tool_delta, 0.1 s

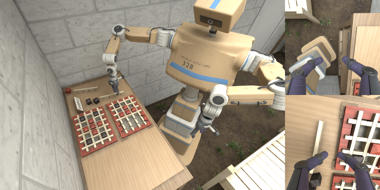R -199 824 800, 1 100 0, 55 -1 -83, 20, tips 0 -19 146, 0 18 147. L 320 741 403, 0 100 0, -87 0 -50, 45, tips 0 31 146, 0 -31 146. Base. Camera 1718, 1 73 69, 100 -1 0

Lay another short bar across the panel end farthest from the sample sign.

R489460505501499517501t500500500i500500500 L500500500500500500499t500500500i500500500 B500500500
